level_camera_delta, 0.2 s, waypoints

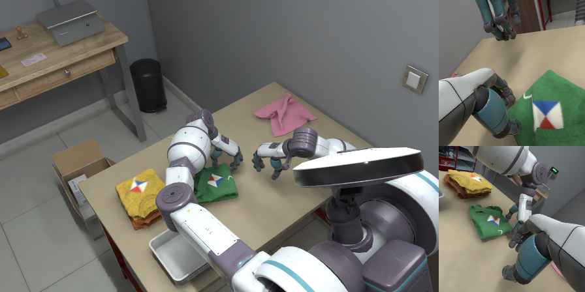R 121 1170 1038, -4 100 4, -75 -6 66, 45, tips 22 25 153, 29 91 154, 6 91 155. L -43 1263 1157, -14 99 1, -99 -14 -1, 45, tips 21 -25 153, 30 -90 155, 6 -90 154. Base. Camera 1307, -4 70 71, 100 5 0

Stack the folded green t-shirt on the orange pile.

R500500500t500500500i500500500m500500500 L500514500500500500501t500500500i500499500m500500500
